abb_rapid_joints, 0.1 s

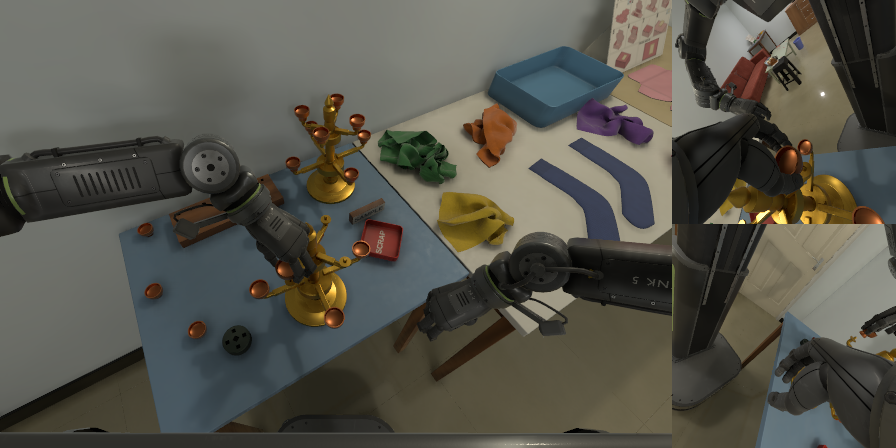R joints 79 71 -115 128 -80 42 116, 293 -182 182, 0 0 -100, -26 97 0, 20, tips 13 23 105, 20 56 105, 5 56 106, -8 34 55, -18 33 50. L joints 80 48 -93 118 110 -61 -58, 363 78 274, 0 0 -100, 48 88 0, 32, tips 13 -16 105, 20 -60 106, 5 -61 105, -9 -35 47, -18 -35 43. Torso joints 868. Base. Head 0 54. Camera 127 -1 728, 58 0 -81, 0 -100 0
T_ROB_R: MoveAbsJ [79.1,71.3,-115.0,128.4,-80.4,41.9,116.2], vmax, fine, tool0;
T_ROB_R: g_MoveTo 20.2;
T_ROB_R: Set_thumb [12.8,23.2,104.7];
T_ROB_R: Set_index [20.0,55.9,105.4];
T_ROB_R: Set_middle [4.8,56.0,105.5];
T_ROB_R: Set_ring [-8.1,34.0,55.0];
T_ROB_R: Set_little [-18.1,32.8,49.8];
T_ROB_L: MoveAbsJ [80.3,48.3,-93.3,117.7,110.3,-60.8,-58.1], vmax, fine, tool0;
T_ROB_L: g_MoveTo 32.2;
T_ROB_L: Set_thumb [12.9,-16.0,104.5];
T_ROB_L: Set_index [20.4,-60.4,105.6];
T_ROB_L: Set_middle [5.2,-61.4,105.1];
T_ROB_L: Set_ring [-8.8,-35.4,47.0];
T_ROB_L: Set_little [-18.2,-35.2,42.6];
Set_torso [867.8];
Set_base [0.0,0.0,0.0];
Set_head [0.0,54.4];

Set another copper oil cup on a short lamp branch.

T_ROB_R: MoveAbsJ [79.1,71.3,-115.0,128.3,-80.4,41.9,116.1], vmax, fine, tool0;
T_ROB_R: g_MoveTo 20.7;
T_ROB_R: Set_thumb [13.0,23.3,104.7];
T_ROB_R: Set_index [20.0,56.0,105.4];
T_ROB_R: Set_middle [4.8,56.1,105.5];
T_ROB_R: Set_ring [-8.1,33.9,54.8];
T_ROB_R: Set_little [-17.9,32.9,49.8];
T_ROB_L: MoveAbsJ [79.7,48.2,-93.5,117.6,109.6,-60.3,-58.2], vmax, fine, tool0;
T_ROB_L: g_MoveTo 17.6;
T_ROB_L: Set_thumb [13.8,-27.8,102.5];
T_ROB_L: Set_index [19.4,-55.6,104.8];
T_ROB_L: Set_middle [5.1,-55.6,104.1];
T_ROB_L: Set_ring [-9.0,-35.5,46.8];
T_ROB_L: Set_little [-17.6,-34.4,43.1];
Set_base [0.2,0.0,0.0];
Set_head [0.2,54.4];
